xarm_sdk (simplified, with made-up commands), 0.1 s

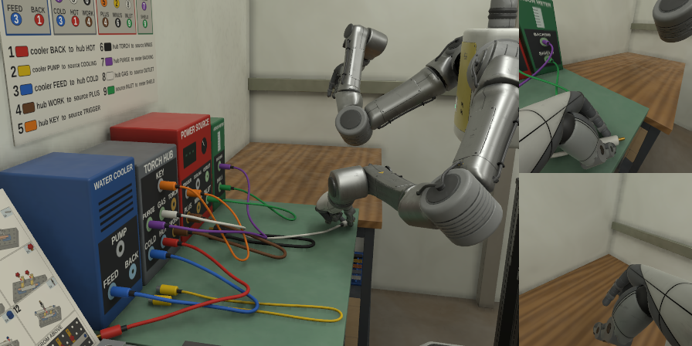R 505 -441 293, 37 21 -91, 43 -90 -3, 18, tips 15 27 134, 16 75 136, 7 47 80, -11 43 71. L 404 105 15, -36 -49 -79, -83 56 3, 2, tips 16 -37 134, 17 -63 135, 7 -48 69, -11 -45 61. Base. Camera 330 1410 507, 22 -94 -27, -97 -23 0
right.set_servo_cartesian([504.6, -441.1, 292.8, -178.1, -24.9, 25.0])
right.set_gripper_position(144)
right.move_thumb(14.8, 27.4, 133.8)
right.move_index(16.4, 75.4, 135.5)
right.move_middle(6.7, 46.9, 80.3)
right.move_ring(-10.5, 43.3, 71.3)
left.set_servo_cartesian([403.7, 104.8, 15.5, 178.0, -37.6, -123.0])
left.set_gripper_position(15)
left.move_thumb(16.4, -37.3, 133.5)
left.move_index(17.4, -62.7, 134.7)
left.move_middle(7.4, -48.0, 69.2)
left.move_ring(-10.8, -45.4, 60.6)
base.move(0.0, 0.0, 0.0)

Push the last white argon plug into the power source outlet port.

right.set_servo_cartesian([504.4, -440.9, 293.1, -178.1, -24.9, 25.0])
right.move_thumb(14.6, 27.5, 133.8)
right.move_index(16.0, 75.5, 135.9)
right.move_middle(6.7, 47.0, 80.0)
right.move_ring(-10.5, 43.3, 71.1)
left.set_servo_cartesian([403.8, 104.4, 15.6, 178.5, -37.4, -123.3])
left.set_gripper_position(0)
left.move_thumb(18.0, -58.4, 126.0)
left.move_index(21.0, -42.1, 126.7)
left.move_middle(7.3, -48.4, 68.1)
left.move_ring(-10.8, -46.1, 60.2)
base.move(0.2, 0.0, 0.0)
